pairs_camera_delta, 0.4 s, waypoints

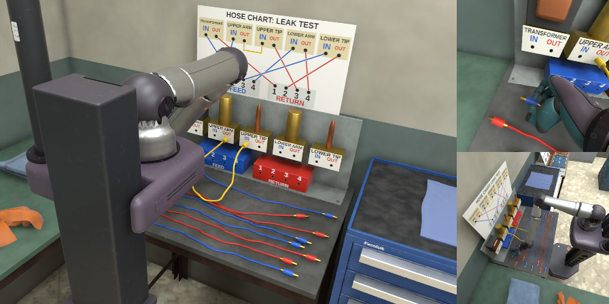R -211 27 1531, -38 65 66, 62 -35 71, 2, tips 18 34 106, 18 58 107, 7 44 64, -10 41 57, -21 40 52. Base. Camera 802, 5 -88 -47

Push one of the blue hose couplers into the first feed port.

position x=+20 y=-27 z=-20 rotation rx=-1.9 ry=+18.8 rz=+9.8 grip=-2 thumb thumb_x=+2 thumb_y=+17 thumb_z=-10 index index_x=+4 index_y=-17 index_z=-10 middle middle_x=+0 middle_y=+1 middle_z=-1 ring ring_x=+0 ring_y=+2 ring_z=-1 little little_x=+0 little_y=+1 little_z=-1 | base forward=+0 left=+0 turn_left=+0.0
